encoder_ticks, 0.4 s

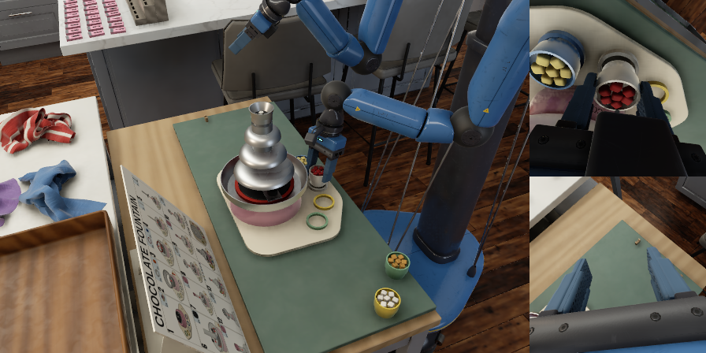R joints 5 5 137 -22 -100 -161, 504 -332 333, 58 -42 -70, -58 -81 0, 68. L joints -39 1 102 -10 -96 -122, 403 1 74, 20 7 -98, -35 94 0, 50. Torso joints 687. Base. Camera 845 814 835, -25 -72 -64, -93 36 -3
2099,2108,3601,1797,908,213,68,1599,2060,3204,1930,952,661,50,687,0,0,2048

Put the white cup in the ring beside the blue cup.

2099,2108,3601,1797,908,214,68,1598,2058,3180,1930,978,666,41,687,0,0,2048
